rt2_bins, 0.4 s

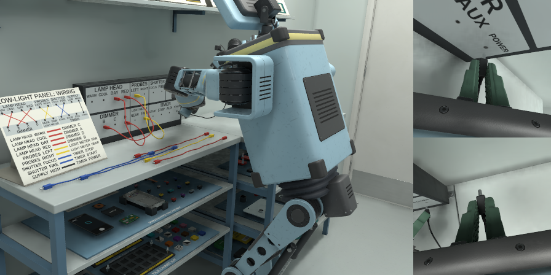R 602 -412 1081, 62 -1 -78, -1 -100 0, 11. L 635 -231 932, 75 -47 -47, 0 -71 71, 11. Base. Camera -549 1256 1338, 55 -79 -27, -81 -58 5

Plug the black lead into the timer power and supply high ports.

0 128 128 128 128 128 128 255 129 128 128 128 128 128 255 128 128 128
